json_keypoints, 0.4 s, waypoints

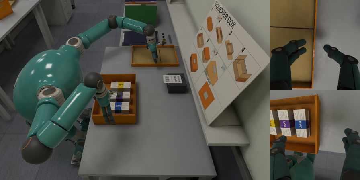R 384 -245 171, 17 22 -96, 5 -97 -22, 126, tips 0 -79 143, 12 77 145, -12 77 145. L 645 285 71, 24 0 -97, 0 -100 0, 42, tips 0 30 145, 12 -29 146, -12 -29 147. Base. Camera 516 -806 871, -2 70 -72, 100 1 -1
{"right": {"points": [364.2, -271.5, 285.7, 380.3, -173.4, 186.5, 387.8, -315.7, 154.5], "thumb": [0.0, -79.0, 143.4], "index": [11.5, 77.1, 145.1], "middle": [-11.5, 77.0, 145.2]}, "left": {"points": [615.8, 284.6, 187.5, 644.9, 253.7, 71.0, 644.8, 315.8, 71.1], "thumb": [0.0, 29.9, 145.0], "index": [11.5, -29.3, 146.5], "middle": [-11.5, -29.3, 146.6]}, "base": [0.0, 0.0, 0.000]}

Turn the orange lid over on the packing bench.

{"right": {"points": [364.2, -271.4, 285.7, 380.3, -173.3, 186.5, 387.9, -315.7, 154.5], "thumb": [0.0, -79.2, 143.3], "index": [11.5, 76.6, 145.2], "middle": [-11.5, 77.0, 145.1]}, "left": {"points": [615.8, 282.6, 155.8, 644.9, 260.4, 39.3, 644.8, 305.1, 39.3], "thumb": [0.0, 22.2, 145.0], "index": [11.5, -20.5, 146.5], "middle": [-11.5, -20.6, 146.6]}, "base": [-0.2, -0.2, 0.000]}
